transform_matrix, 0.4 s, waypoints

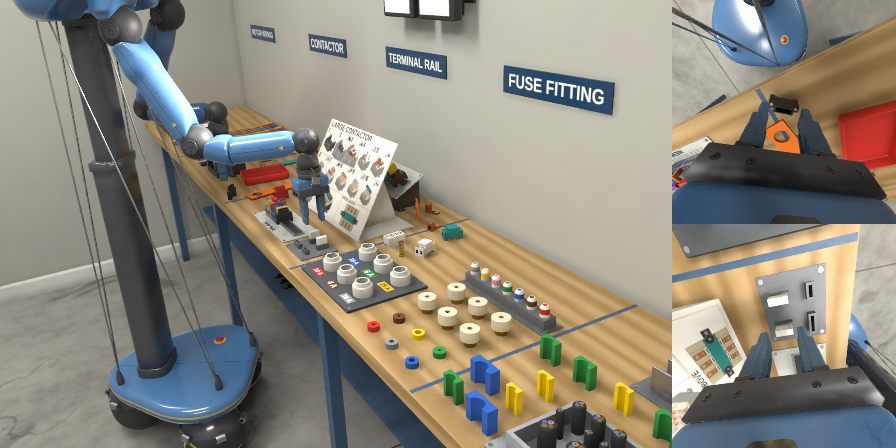R 558 -295 945, 0 0 -100, -88 -48 0, 38. L 209 152 947, 0 0 -100, 13 99 0, 42. Base. Camera 771 -1988 1623, -8 92 -38, 100 5 -8
right matrix: 0.478 -0.879 -0.002 0.558 -0.879 -0.478 -0.004 -0.295 0.002 0.003 -1.000 0.945; gripper: 0.038
left matrix: -0.991 0.131 0.003 0.209 0.131 0.991 -0.005 0.152 -0.004 -0.004 -1.000 0.947; gripper: 0.042
base: 0.000 0.000 0.000

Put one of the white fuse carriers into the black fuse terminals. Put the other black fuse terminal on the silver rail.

right matrix: 0.478 -0.879 0.004 0.559 -0.879 -0.478 0.007 -0.294 -0.004 -0.007 -1.000 0.900
left matrix: -0.985 0.175 0.007 0.210 0.175 0.985 0.003 0.154 -0.006 0.004 -1.000 0.905
